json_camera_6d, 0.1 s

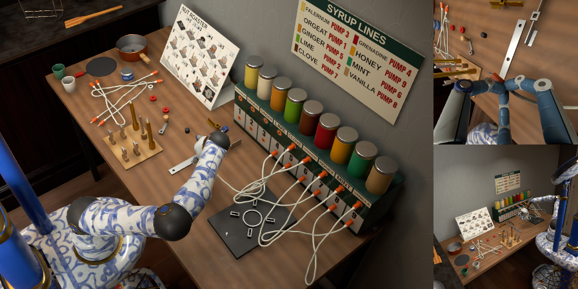R -56 31 1550, -24 14 96, 33 94 -6, 2, tips 0 -9 129, 9 1 134, -9 1 134. Base. Camera 1324, 0 -65 -76
{"arm": {"position": [-0.056, 0.031, 1.550], "rotation": [0.915, -0.299, 0.271, 0.326, 0.944, -0.059], "gripper": 0.002, "thumb": [0.000, -0.009, 0.129], "index": [0.009, 0.001, 0.134], "middle": [-0.009, 0.001, 0.134]}, "base": [0.000, 0.000, 0.000]}

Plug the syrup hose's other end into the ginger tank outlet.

{"arm": {"position": [-0.031, 0.006, 1.553], "rotation": [0.989, -0.110, 0.095, 0.120, 0.988, -0.096], "gripper": 0.004, "thumb": [0.000, 0.000, 0.124], "index": [-0.013, -0.007, 0.115], "middle": [0.013, -0.007, 0.115]}, "base": [0.000, 0.000, 0.000]}
